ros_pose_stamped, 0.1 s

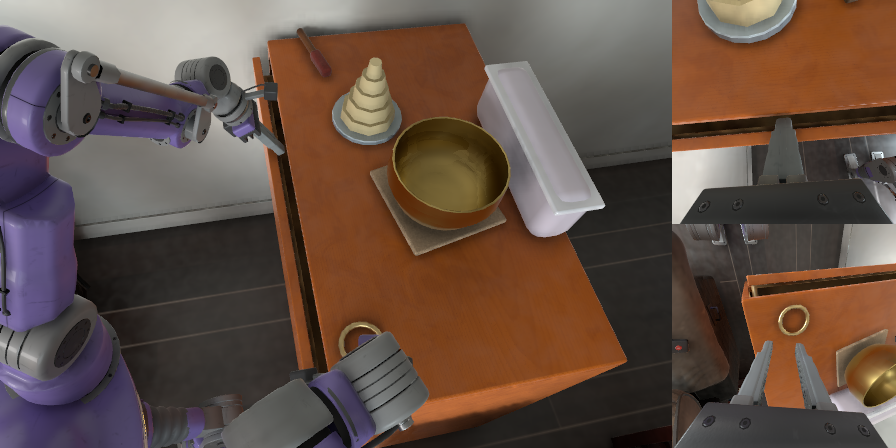R 374 49 356, 17 27 -95, 16 94 30, 33. L 303 549 223, 50 0 -87, 0 -100 0, 0. Camera 250 -98 1041, 15 47 -87, 98 -19 6
right_pose: {position: {x: 0.3739, y: 0.0486, z: 0.3565}, orientation: {x: 0.094, y: 0.982, z: 0.145, w: 0.073}}
right_gripper: {position: 0.0330}
left_pose: {position: {x: 0.3032, y: 0.5493, z: 0.2233}, orientation: {x: -0.966, y: 0.002, z: -0.257, w: 0.000}}
left_gripper: {position: 0.0000}

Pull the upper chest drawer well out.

right_pose: {position: {x: 0.3704, y: 0.0547, z: 0.3415}, orientation: {x: 0.036, y: 0.986, z: 0.113, w: 0.118}}
left_pose: {position: {x: 0.3001, y: 0.5494, z: 0.2103}, orientation: {x: -0.966, y: 0.002, z: -0.257, w: 0.000}}
left_gripper: {position: 0.0013}
